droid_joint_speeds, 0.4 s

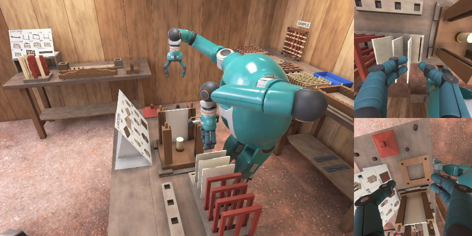R joints 89 90 -46 124 113 -102 -111, 357 -280 292, 0 1 -100, -99 15 0, 73, tips 0 -46 146, 12 45 146, -12 45 146. L joints 112 100 -91 131 -74 81 -36, 345 310 210, -1 0 -100, 1 -100 0, 22, tips 0 20 145, 12 -19 147, -12 -19 147. Torso joints 456. Base. Camera 599 964 766, -17 -83 -53, -98 20 -1

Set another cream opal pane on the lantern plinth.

[0.00, 0.00, 0.00, 0.01, 0.00, 0.00, 0.01, 0.42, 0.000, 0.000, 0.000, 0.000, 0.000, 0.000, 0.000, 0.000, 0.000, -0.09, 0.03, -0.04, 0.03, -0.09, -0.09, -0.02, 0.83, 0.000, 0.000, 0.000, 0.000, 0.000, 0.000, 0.000, 0.000, 0.000, 0.000, 0.000, 0.000, 0.000]
